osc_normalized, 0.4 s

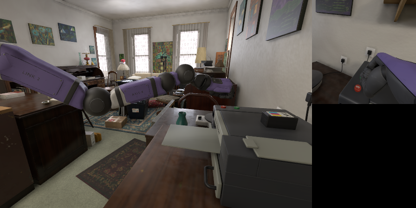R 490 -674 211, 54 -31 -78, 5 -92 40, 0, tips 22 45 80, 18 50 119, 6 36 87, -9 31 78, -20 32 71. Base. Camera -218 -594 370, 91 31 -28, 32 -95 -1

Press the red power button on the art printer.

[0.014, 0.000, -0.178, 0.000, 0.000, 0.000, 1.00, 0.000, 0.000, 0.000, 0.000, 0.000, 0.000, 0.000, 0.000, 0.000, 0.000, 0.000, 0.000, 0.000, 0.000, 0.000, 0.002, 0.000, 0.000]
